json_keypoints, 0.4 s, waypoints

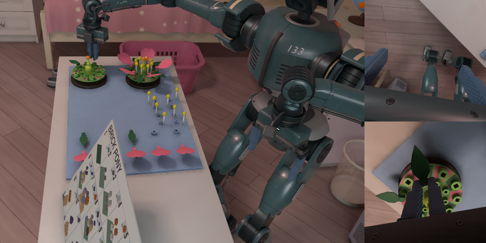R 378 -646 91, 1 0 -100, -59 80 0, 10. L 409 252 257, 0 0 -100, 0 -100 0, 110. Base. Camera 1037 584 858, -55 -57 -61, -77 63 10
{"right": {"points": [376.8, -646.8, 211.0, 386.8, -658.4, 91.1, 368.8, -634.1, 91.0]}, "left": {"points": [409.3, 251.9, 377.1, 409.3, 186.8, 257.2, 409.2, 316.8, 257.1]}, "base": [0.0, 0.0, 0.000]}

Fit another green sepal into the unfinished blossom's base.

{"right": {"points": [379.4, -646.3, 201.9, 385.5, -653.4, 81.8, 373.5, -637.2, 81.9]}, "left": {"points": [409.4, 251.9, 377.2, 409.4, 186.8, 257.2, 409.3, 316.8, 257.2]}, "base": [0.1, 0.0, 0.000]}
